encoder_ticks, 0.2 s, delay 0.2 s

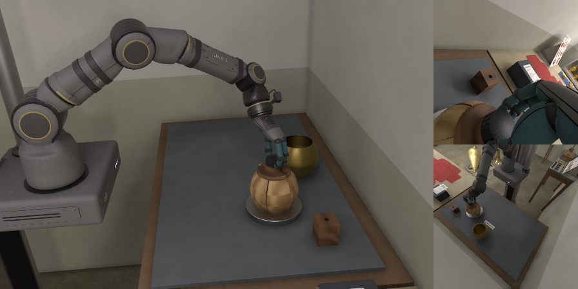R joints -5 51 16 71 -55 68 111, 596 40 168, 0 0 -100, 35 -94 0, 34, tips 10 15 104, 20 61 105, 3 63 105. Torso joints 585. Base. Camera 425 -871 694, 2 89 -46, 100 -6 -5
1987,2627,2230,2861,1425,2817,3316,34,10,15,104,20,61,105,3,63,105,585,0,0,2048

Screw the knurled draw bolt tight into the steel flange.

1988,2630,2231,2854,1430,2826,3317,41,10,12,104,20,65,105,3,67,105,585,0,0,2048
